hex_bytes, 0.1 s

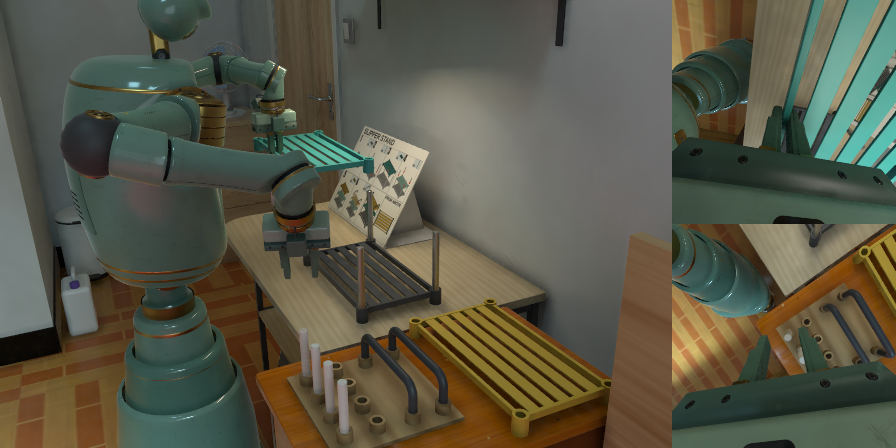R -84 474 1030, -1 93 37, 100 0 3, 38. L -180 426 1662, -1 100 0, 92 1 39, 8. Base. Camera 714, -2 35 94, 100 5 0

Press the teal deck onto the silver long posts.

800800800800800800A806C9829802800800800FFF800800800
